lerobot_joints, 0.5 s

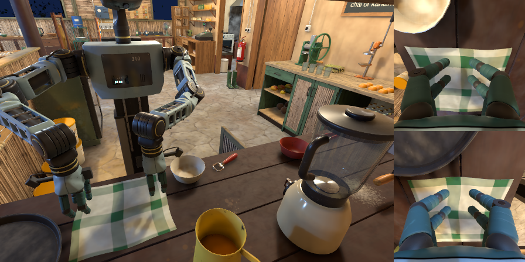R joints 79 36 -87 75 -97 84 40, 559 -210 925, -1 0 -100, -100 3 1, 34, tips 19 -25 131, 19 25 131, -19 25 131, -19 -25 131. L joints 66 -1 -61 53 -127 97 44, 560 8 925, 0 0 -100, 100 -2 0, 33, tips 19 25 131, 19 -25 131, -19 -25 131, -19 25 131. Torso joints 737. Camera 1038 -49 1400, -80 33 -50, 37 93 2
{"right_j1.pos": 79.2, "right_j2.pos": 36.5, "right_j3.pos": -87.4, "right_j4.pos": 74.9, "right_j5.pos": -97.3, "right_j6.pos": 84.1, "right_j7.pos": 40.3, "right_grip.pos": 30, "right_thumb_x.pos": 18.6, "right_thumb_y.pos": -25.3, "right_thumb_z.pos": 131.4, "right_index_x.pos": 18.6, "right_index_y.pos": 24.9, "right_index_z.pos": 131.3, "right_middle_x.pos": -18.6, "right_middle_y.pos": 24.9, "right_middle_z.pos": 131.3, "right_ring_x.pos": -18.6, "right_ring_y.pos": -24.8, "right_ring_z.pos": 131.3, "left_j1.pos": 66.2, "left_j2.pos": -0.8, "left_j3.pos": -60.6, "left_j4.pos": 52.9, "left_j5.pos": -127.0, "left_j6.pos": 96.9, "left_j7.pos": 43.6, "left_grip.pos": 30, "left_thumb_x.pos": 18.6, "left_thumb_y.pos": 24.7, "left_thumb_z.pos": 130.8, "left_index_x.pos": 18.6, "left_index_y.pos": -24.8, "left_index_z.pos": 131.3, "left_middle_x.pos": -18.6, "left_middle_y.pos": -24.8, "left_middle_z.pos": 131.3, "left_ring_x.pos": -18.6, "left_ring_y.pos": 24.8, "left_ring_z.pos": 131.3, "t1.pos": 737.4}

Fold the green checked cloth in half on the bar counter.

{"right_j1.pos": 74.6, "right_j2.pos": 34.1, "right_j3.pos": -89.0, "right_j4.pos": 70.7, "right_j5.pos": -99.5, "right_j6.pos": 78.7, "right_j7.pos": 39.2, "right_grip.pos": 30, "right_thumb_x.pos": 18.6, "right_thumb_y.pos": -25.8, "right_thumb_z.pos": 131.0, "right_index_x.pos": 18.6, "right_index_y.pos": 25.2, "right_index_z.pos": 131.3, "right_middle_x.pos": -18.6, "right_middle_y.pos": 25.2, "right_middle_z.pos": 131.3, "right_ring_x.pos": -18.6, "right_ring_y.pos": -25.2, "right_ring_z.pos": 131.3, "left_j1.pos": 62.8, "left_j2.pos": -1.3, "left_j3.pos": -62.9, "left_j4.pos": 48.6, "left_j5.pos": -128.2, "left_j6.pos": 90.5, "left_j7.pos": 41.6, "left_grip.pos": 30, "left_thumb_x.pos": 18.6, "left_thumb_y.pos": 25.0, "left_thumb_z.pos": 130.2, "left_index_x.pos": 18.6, "left_index_y.pos": -25.1, "left_index_z.pos": 131.4, "left_middle_x.pos": -18.6, "left_middle_y.pos": -25.1, "left_middle_z.pos": 131.4, "left_ring_x.pos": -18.6, "left_ring_y.pos": 25.1, "left_ring_z.pos": 131.4, "t1.pos": 737.4}
